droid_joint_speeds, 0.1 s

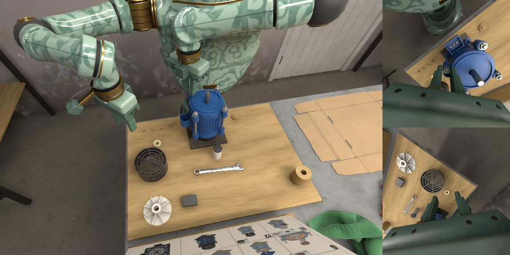R joints 108 60 -86 114 -123 122 50, 445 -280 1034, 0 1 -100, -61 -79 0, 40. L joints 124 -5 -97 106 -95 89 37, 310 -93 1018, 0 -1 -100, 68 73 0, 19. Torso joints 286. Base. Camera 800 -112 1483, -59 2 -81, 7 100 -2

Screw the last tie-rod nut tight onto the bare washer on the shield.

[0.01, 0.00, 0.00, 0.00, 0.00, 0.01, -0.01, 0.63, -0.11, 0.00, 0.11, -0.02, -0.17, 0.19, 2.17, 0.83, -0.003, 0.000, 0.000, 0.00]
